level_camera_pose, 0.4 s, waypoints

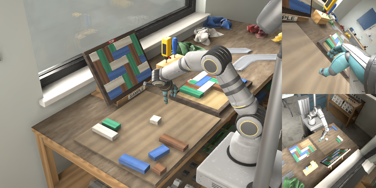R 108 878 1396, 5 99 9, 53 -10 84, 52, tips 13 7 104, 17 72 106, 3 71 105. Base. Camera 959, -2 52 85, 100 3 0
R527720599505599509553490584052t500500500i500500500m500500500 B500500500

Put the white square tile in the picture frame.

R510723579500600500550499587052t500501500m500499500
